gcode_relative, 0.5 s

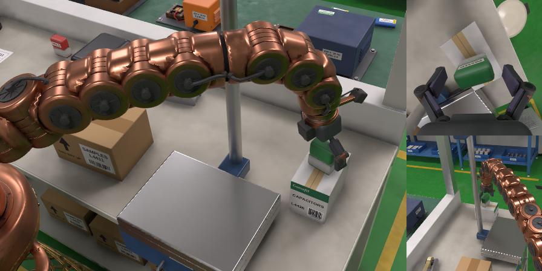R 557 -575 160, 17 -10 -98, -50 -86 0, 96. Camera -128 -761 919, 56 42 -71, 53 -85 -8

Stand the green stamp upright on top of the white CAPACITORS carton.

G91 G1 X-4.1 Y3.3 Z33.6
